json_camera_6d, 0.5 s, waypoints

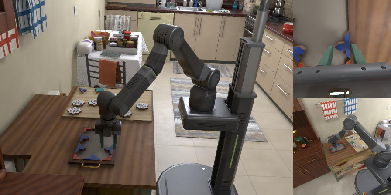R -170 215 1235, -6 89 45, 100 5 2, 45. Base. Camera 787, 5 -90 -44
{"arm": {"position": [-0.170, 0.215, 1.235], "rotation": [0.006, -0.447, 0.895, 0.998, 0.053, 0.019], "gripper": 0.045}, "base": [0.000, 0.000, 0.000]}

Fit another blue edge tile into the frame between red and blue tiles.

{"arm": {"position": [-0.236, 0.113, 1.381], "rotation": [-0.127, -0.450, 0.884, 0.990, -0.009, 0.138], "gripper": 0.048}, "base": [0.000, 0.000, 0.000]}
